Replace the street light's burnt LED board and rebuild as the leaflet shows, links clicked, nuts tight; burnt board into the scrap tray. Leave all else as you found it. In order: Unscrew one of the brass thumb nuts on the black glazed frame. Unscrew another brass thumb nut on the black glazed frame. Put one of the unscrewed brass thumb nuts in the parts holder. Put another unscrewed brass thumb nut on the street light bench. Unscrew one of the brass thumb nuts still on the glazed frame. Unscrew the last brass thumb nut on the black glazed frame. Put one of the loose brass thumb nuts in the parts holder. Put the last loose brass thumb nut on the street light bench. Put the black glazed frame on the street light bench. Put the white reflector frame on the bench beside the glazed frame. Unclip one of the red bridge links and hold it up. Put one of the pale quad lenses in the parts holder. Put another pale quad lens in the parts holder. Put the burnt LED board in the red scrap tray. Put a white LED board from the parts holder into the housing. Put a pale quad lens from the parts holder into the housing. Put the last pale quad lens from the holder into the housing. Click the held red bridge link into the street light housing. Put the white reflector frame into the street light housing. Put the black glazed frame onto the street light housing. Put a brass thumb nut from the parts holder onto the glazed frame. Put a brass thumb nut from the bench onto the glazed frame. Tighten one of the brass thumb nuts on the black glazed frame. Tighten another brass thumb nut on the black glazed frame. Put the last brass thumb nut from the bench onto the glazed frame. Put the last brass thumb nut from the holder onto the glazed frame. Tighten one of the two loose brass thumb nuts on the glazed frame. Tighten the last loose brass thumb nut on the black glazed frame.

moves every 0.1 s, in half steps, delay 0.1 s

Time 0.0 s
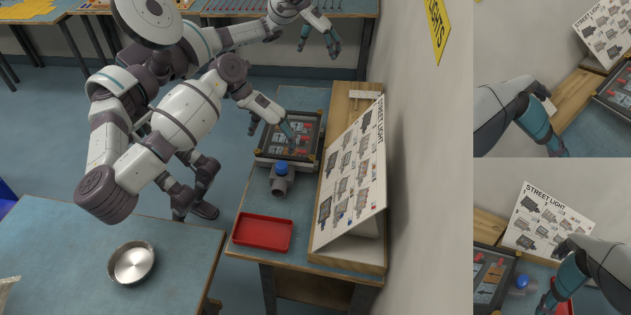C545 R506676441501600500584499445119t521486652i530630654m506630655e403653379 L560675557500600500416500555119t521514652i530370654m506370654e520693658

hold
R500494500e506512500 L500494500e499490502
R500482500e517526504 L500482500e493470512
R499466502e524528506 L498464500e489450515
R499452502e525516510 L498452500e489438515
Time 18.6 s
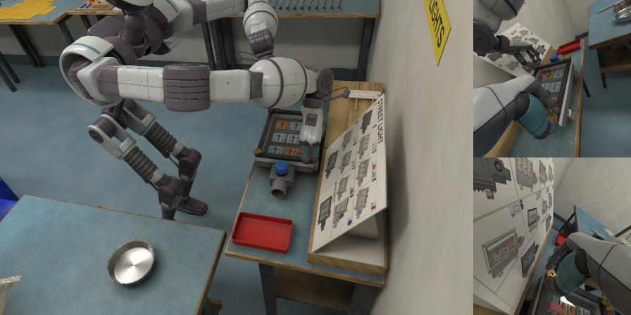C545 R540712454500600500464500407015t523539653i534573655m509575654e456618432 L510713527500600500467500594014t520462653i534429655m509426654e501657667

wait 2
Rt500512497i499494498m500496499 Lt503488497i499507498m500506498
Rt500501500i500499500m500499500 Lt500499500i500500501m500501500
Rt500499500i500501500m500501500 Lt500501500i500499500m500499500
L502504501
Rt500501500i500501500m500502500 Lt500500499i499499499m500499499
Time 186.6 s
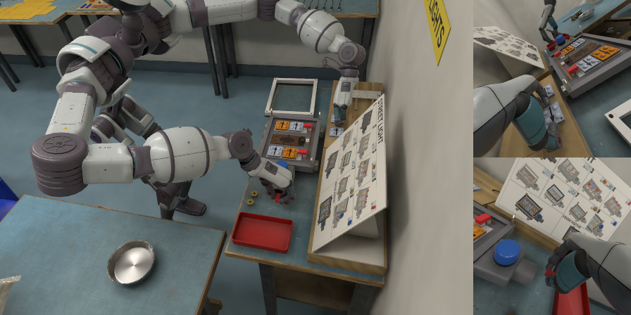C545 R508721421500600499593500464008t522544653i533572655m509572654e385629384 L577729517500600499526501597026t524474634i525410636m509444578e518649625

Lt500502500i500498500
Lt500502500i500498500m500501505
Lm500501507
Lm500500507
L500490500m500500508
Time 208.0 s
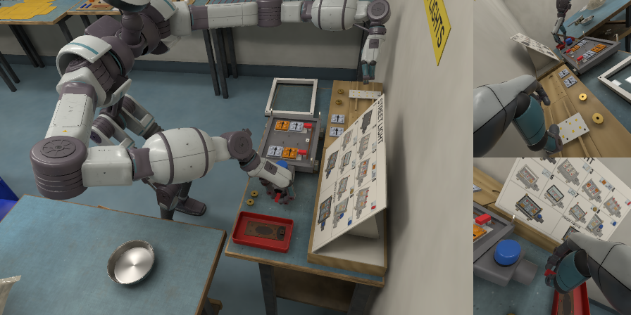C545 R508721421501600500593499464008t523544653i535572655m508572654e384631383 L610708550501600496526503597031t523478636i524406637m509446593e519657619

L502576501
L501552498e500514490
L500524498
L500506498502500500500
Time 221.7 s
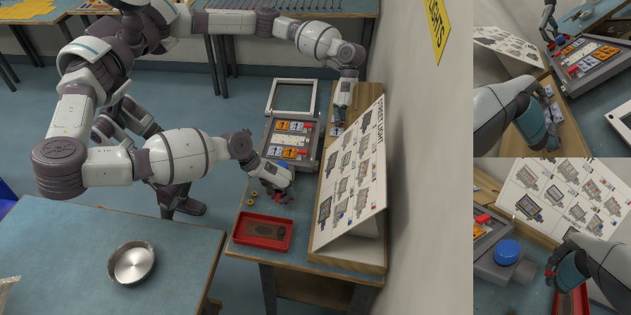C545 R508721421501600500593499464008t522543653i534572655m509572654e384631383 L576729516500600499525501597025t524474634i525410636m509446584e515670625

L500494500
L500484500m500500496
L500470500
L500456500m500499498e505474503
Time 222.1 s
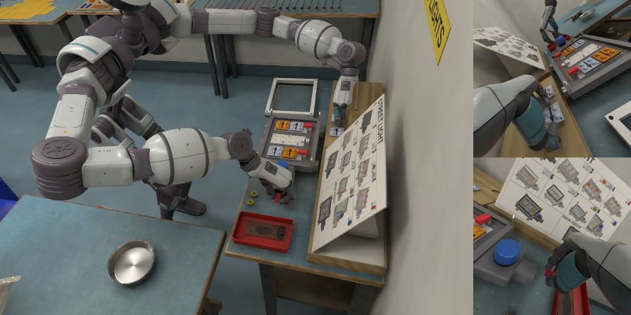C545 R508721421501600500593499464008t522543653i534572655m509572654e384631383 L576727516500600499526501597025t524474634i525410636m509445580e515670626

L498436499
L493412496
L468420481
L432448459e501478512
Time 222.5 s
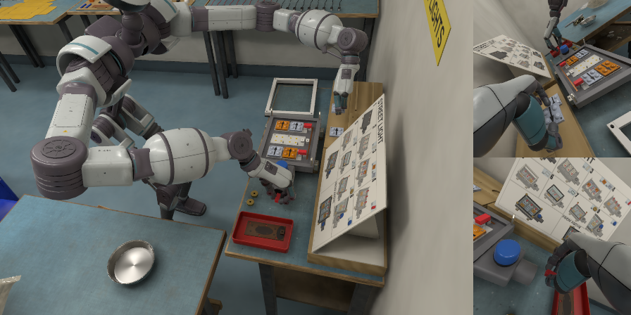C545 R508721421500600500593499464008t522543653i534572655m509572654e384631383 L575713515501600499525501597026t524474634i525410636m509445579e516664627

L402482444e499488513
L392496438
L391498436
L392500438
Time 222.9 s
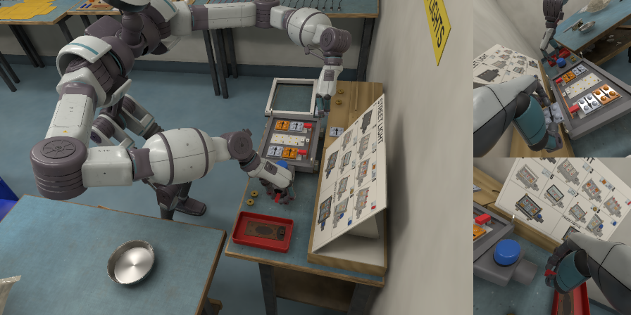C545 R508721421501600500593499464008t522543653i534572655m509572654e384631383 L555708504501600499525500597026t524474634i525410636m509445579e516661629

L392504438e503502487
L394510440e505502480
L416528451e503512481
L452554473500502502500e499528486
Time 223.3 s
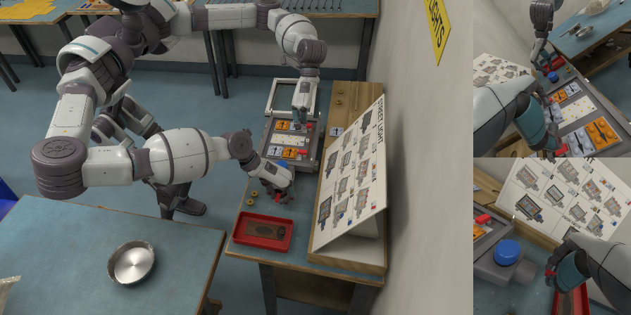C545 R508721421501600500593499464008t522543653i534572655m509572654e384631383 L535709493501600499525501597026t524474634i525410636m509445579e516662626

L484564492e495530495
L498554499e494526501
L500532500e496516501
L500514500
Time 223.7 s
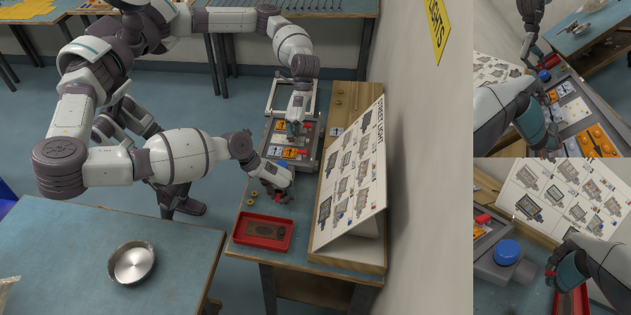C545 R509721421500600500593499464008t522543653i534572655m509572654e384631383 L529721490500600499526501597026t524474634i525410636m509445579e516667624

L500502500
hold
hold
L500510502497500497500
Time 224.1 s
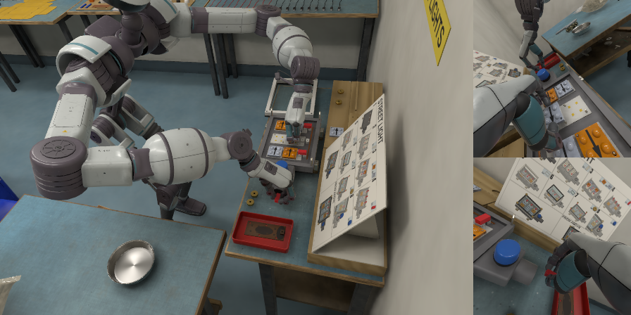C545 R508721421501600500593499464008t522543653i534572655m509572654e384631383 L528722490500600499526501596026t524474634i525410636m509445579e516668624

L500520502497498495500
L500524500
L500520500
L500514500
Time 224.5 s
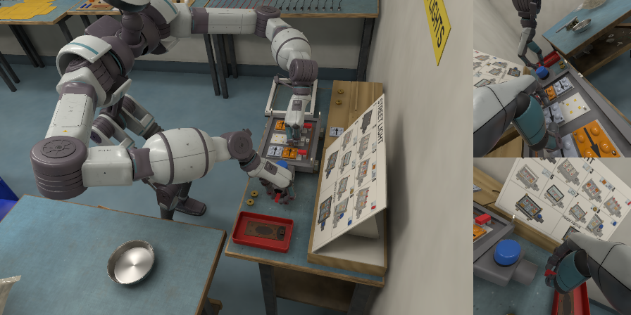C545 R508721421501600500593499464008t522543653i534572655m509572654e384631383 L529725490502600498526502597026t524474634i525410636m509445579e515669625

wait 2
Ri496483493m500490495 Lt500494498i501506498
Lt500498499i500502499
L500502500500500500500t500501500i500499500
hold
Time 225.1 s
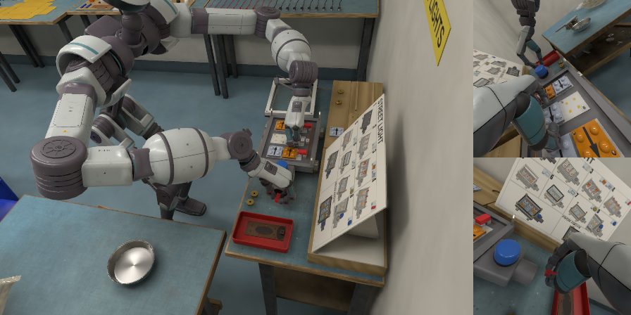C545 R508721421501600500593499464008t522543653i533572655m509572654e384631383 L529726490502600498526501597026t524474634i525410636m509445579e515670625

Lt500502500i500499500
Lt500502500i500498500
Lt500503501i500497500
Lt500503501
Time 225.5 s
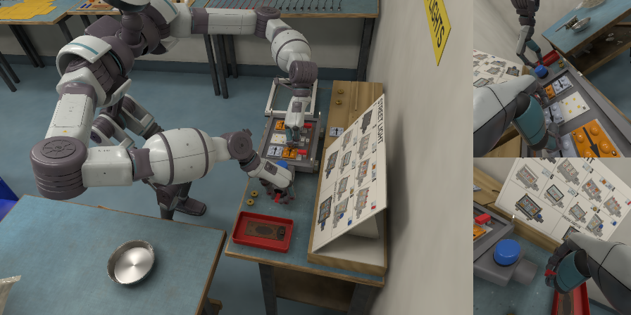C545 R508721421501600500593499464008t522543653i533572655m510572654e384631383 L529726490502600498526501597027t524475634i525409636m509445579e515670625

Lt500504501
hold
hold
L500480500
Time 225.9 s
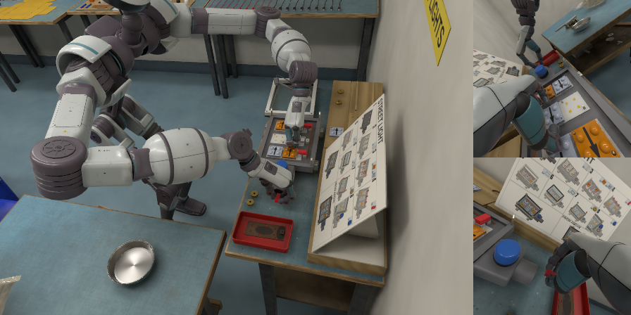C545 R508721421501600500593499464008t522543653i533572655m510572654e384631383 L529726490502600498526501597031t524477635i525407636m509445579e515670625

L500456502
L504426501t500499499m500501503e508464500
L513416503t500498499m500501507e510456498
L554428509500500502500i500501500m500502509e508466492
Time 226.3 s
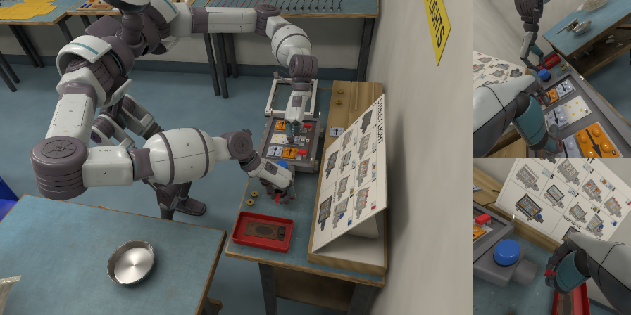C545 R509721421501600500593499464008t522543653i533572655m510572654e384631383 L529718490502600498526501597032t524479635i525407636m509445579e516667625

L597460517m500501509e507480486
L623488523m500500507
L629498523500502502500
L627504522
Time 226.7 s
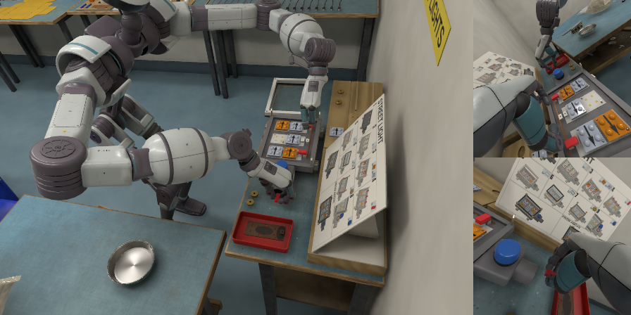C545 R508721421501600500593499464008t522543653i533572655m510572654e384631383 L542708492502600498525501597029t524477634i525407636m509447589e517662623

L618514520i500500499m500499501e509498454
L582544515502500500500e505508464
L543570508e499524478
L513572503e496530491
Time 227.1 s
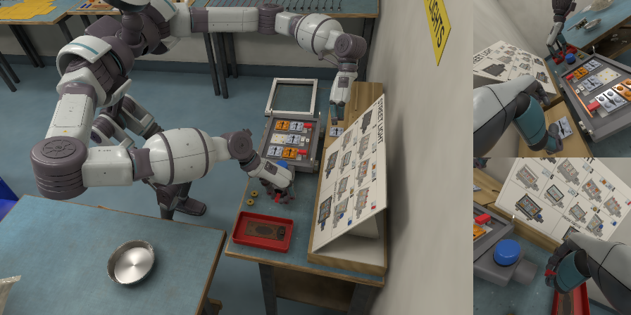C545 R508721421501600500593499464008t522543653i533572655m510572654e384631383 L570712497500600499527502596030t524477634i525408635m509446592e519663614

L504548499
L500526498
hold
hold
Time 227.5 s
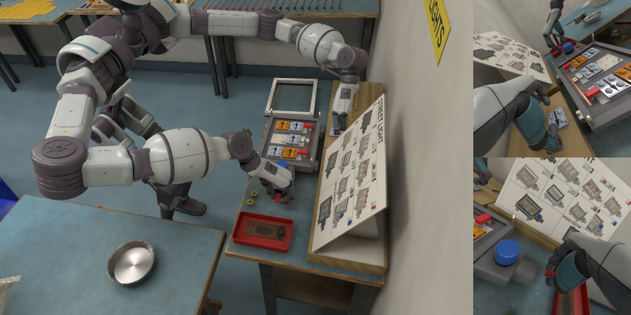C545 R508721421501600500593499464008t522543653i533572655m510572654e384631383 L571723497500600499526501596030t524477634i525408635m509445593e518668612

hold
L500516502500498500500
L500530502
L498532500500498500500
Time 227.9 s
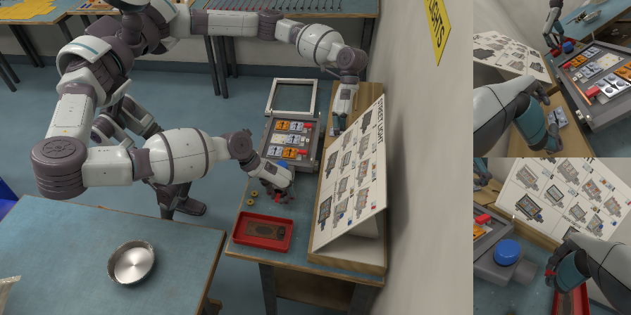C545 R508721421501600500593499464008t522543653i533572655m510572654e384631383 L571724497500600499526501597030t524477634i525408635m509445592e518668613

Rt504526490i498484493 L500522498
L500512500
hold
L500500500
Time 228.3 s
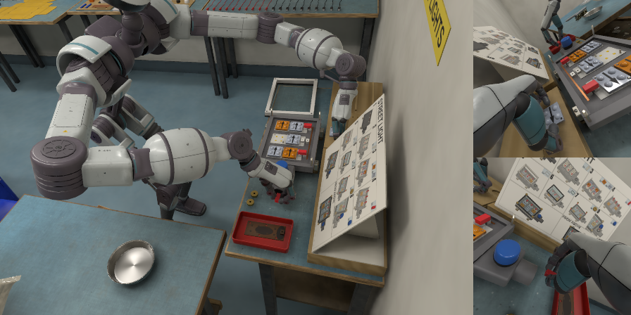C545 R508721421501600500593499464008t522543653i533571655m510572654e384631383 L571729497500600499525501597030t524477634i525408635m509445592e517671612

hold
Lt500498499i500502500
Lt500495499i500505500
hold
Lt500496500i500504500
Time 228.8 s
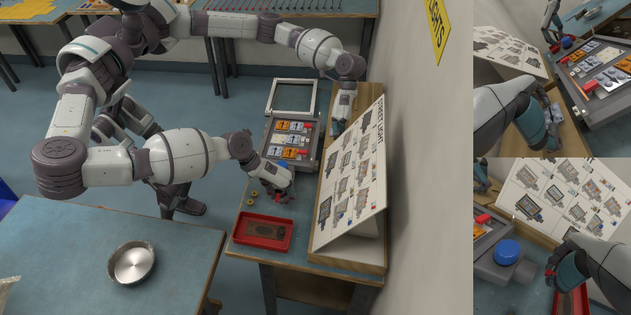C545 R508721421501600500593499464008t522543653i534571654m510572654e384631383 L571729497500600499525501597027t524475633i525410635m509445592e517671612

Lt500499500i500501500
Lt501496499i501504499m500500498
Lt501494498i501507498m500501496
Lt501493498
Lt500492498i501508497m500500496
Lm500500496
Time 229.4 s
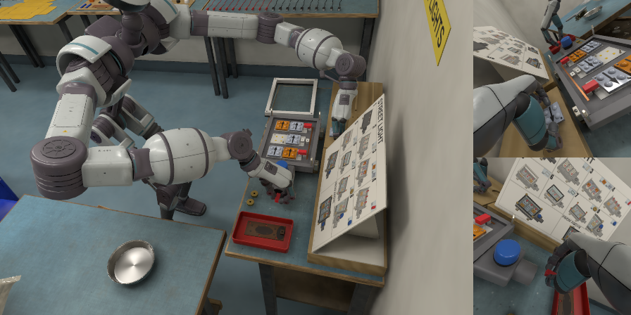C545 R508721421501600500593499464008t522543653i534571654m510572654e384631383 L571729497500600499525501597025t524474633i525410635m509446590e517671613

Lm500500496
Lm500500496
hold
L500500500m500500496
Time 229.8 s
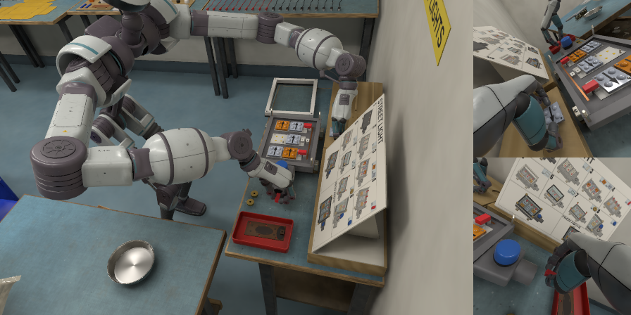C545 R508721421501600500593499464008t522543653i534571654m510572654e384631383 L571729497500600499525501597025t524474634i525410635m509446585e517671613

L500490500
Rt505526490i497485494m498489495 L500478500m500500497
L500460500m500499498e505476505
L498446500
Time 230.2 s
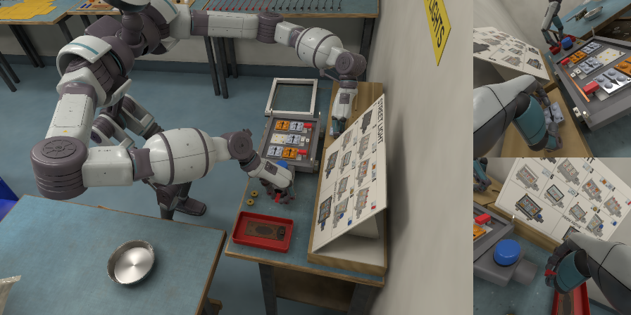C545 R508721421501600500593499464008t522543653i534571654m510572654e384631383 L571727497500600499525501597025t524474634i525410635m509446581e517670613

L494420500
L479410497
L441430496e499470531
L399470492e493484547
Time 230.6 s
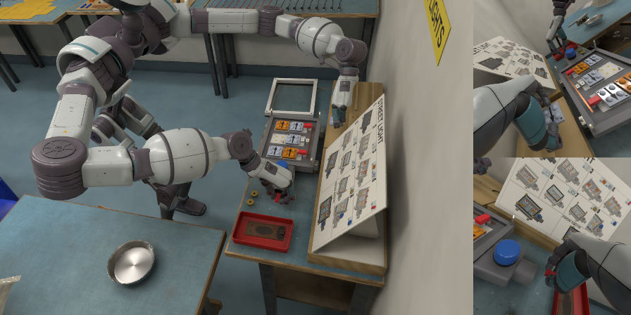C545 R509721421501600500593499464008t522543653i534571654m509572654e384631383 L569712497501600499525501597026t524474634i525410635m509445579e518663615

L378492491e490496552
L374500490e490502544
L372502491499502502500e491504537
L371502489e491502531
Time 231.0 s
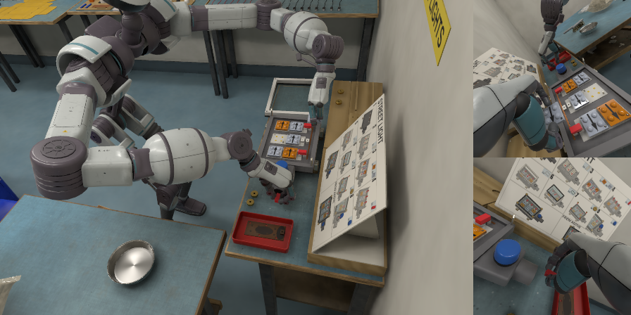C545 R508721421500600500593499464008t522543653i534571654m509572654e384631383 L546708495501600499525500597026t524474634i525410635m509445579e517661625

L376508490
L385516492
L420542495
L462562497500502502500e495526503
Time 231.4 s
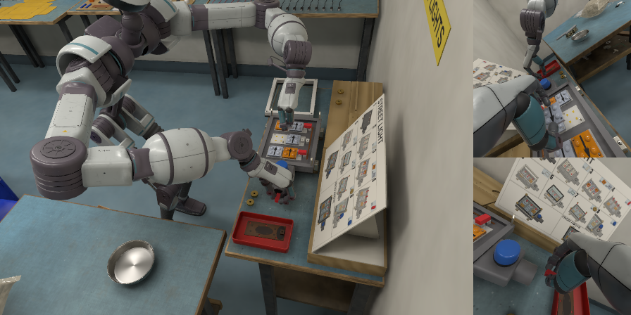C545 R508721421501600500593499464008t522543653i534571654m509572654e384631383 L520709494501600499526501597026t524474634i525410635m509445579e515662630

L491564498e496524499
L500544498
L500522500
hold
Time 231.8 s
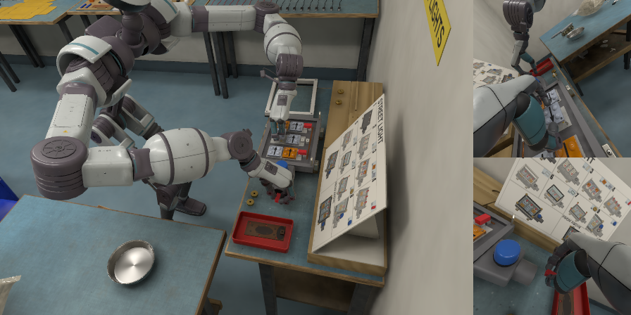C545 R509721421501600500593499464008t522543653i534571654m509572654e384631383 L515721493500600499527501596026t524474634i525410635m509445579e514667630

hold
hold
L502512500500500498500
L502522500499500494500
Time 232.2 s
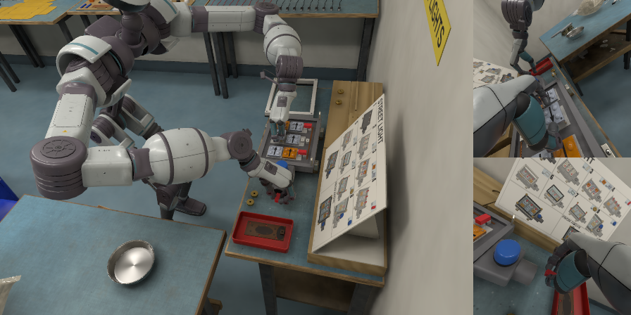C545 R508721421501600500593499464008t522543653i534571654m509572654e384631383 L515722493500600499527501596026t524474634i525410635m509445579e514668630

L500524500
L498518500
L498514500
L500506500
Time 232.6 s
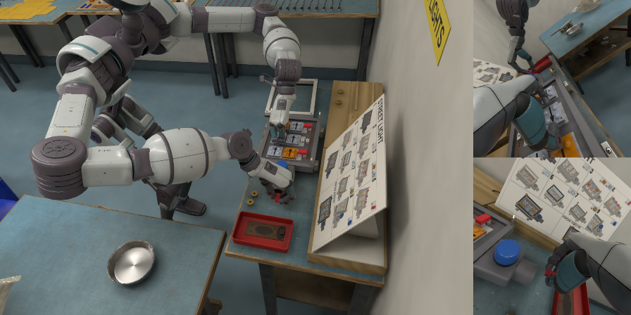C545 R508721421501600500593499464008t522543653i534571654m509572654e384631383 L515726493503600498527501596026t524474634i525410635m509445579e513669631

hold
hold
Lt500496499i501504499
Lt501500500i500501500
Lt500501500i500499500
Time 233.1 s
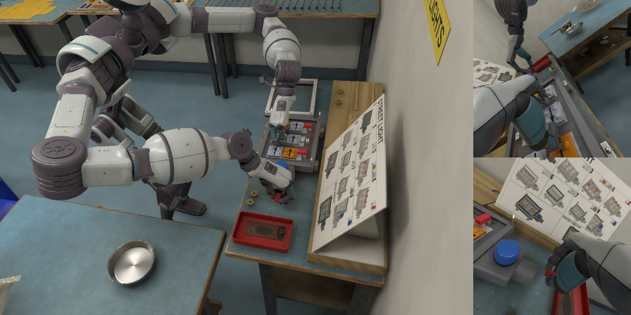C545 R508721421501600500593499464008t522543653i534571654m509572654e384631383 L515726493503600498527501596026t524474634i525410635m509445579e513670631

L500502500500500500500
Lt500502500i500498500
Lt500502500i500498500
Lt500503500
Lt500503500
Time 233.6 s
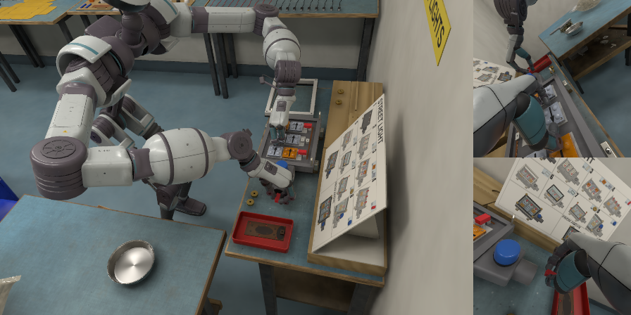C545 R508721421501600500593499464008t522543653i534571654m509572654e384631383 L515726493503600499527501596028t524475634i525408635m509445579e514670630

Lt500503500
hold
hold
R500476500500510500500 L500480502
R500448500500520500500 L500456502500504500500
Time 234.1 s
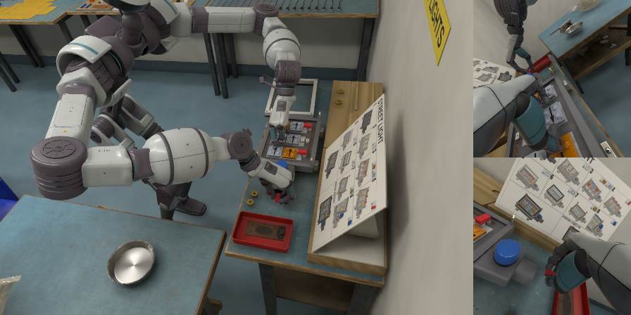C545 R508721421501600500593499464008t522543653i534571654m509572654e384631383 L515726493503600499527501596030t524477634i525408635m509445579e514670630

R500416502500530500500 L500426500498514500500m500501503e509466494
R504402509498540500500 L501412506500526500500t500499500m500501507e512462489
R518410539498550500500 L518412533500538500500m500500507e506466500
R534432572498556500500 L535428566500546502500t500498500m500500508e499476519
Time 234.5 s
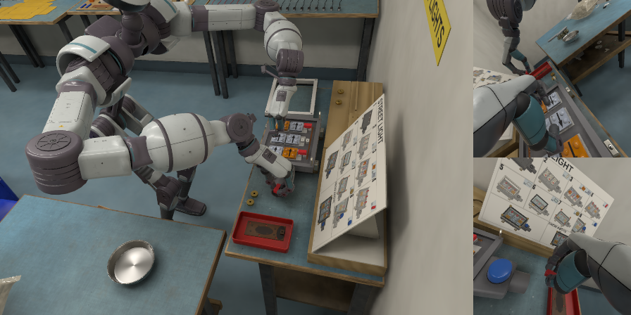C545 R509706421501600500584499445008t522543653i534571654m509572654e385626384 L516713494503600498536501593031t524478634i525408635m509446582e515664630

R549462597499554502500 L553458596501546504500m500500507e490488535
R553488613497550503500 L561486613501542504500e486496543
R554500616497548503500 L564500618501540504500m500500503e484496545
R554500616496548501500 L562500618502540501500e485494541
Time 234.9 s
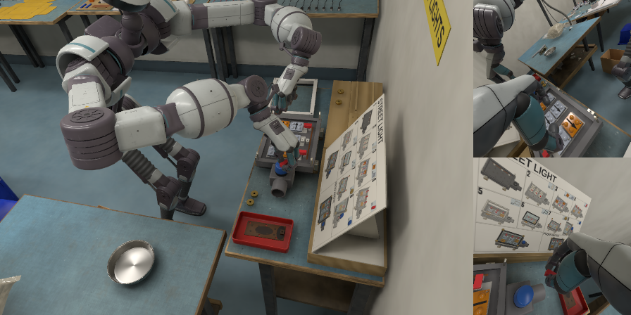C545 R517697439501600500557499418008t522543653i534571654m509572654e410618394 L525703511502600497563501578029t524476634i525408635m509446591e513661637

R553500615498548500500 L560500619502542501500e487494532
R551502615498546500500 L560502619502542501500e490492525
R554502616499546502500 L562502618502540501500e493490520
R551506615499548502500e611482633 L562502616504540501500e494488516
